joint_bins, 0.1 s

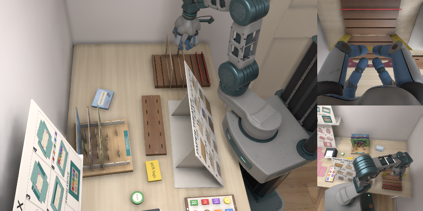R joints 74 5 3 118 0 59 -106, 163 -467 982, 0 0 -100, 89 45 0, 22, tips 0 -21 157, 20 0 157, 0 20 157, -20 0 157. Torso joints 589. Base. Camera 776 471 2017, -29 -52 -80, -91 40 7

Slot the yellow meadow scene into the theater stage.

128 128 132 130 128 122 128 35 128 128 128 128 128 128 128 128 128 128 128 128 128 128 128 128
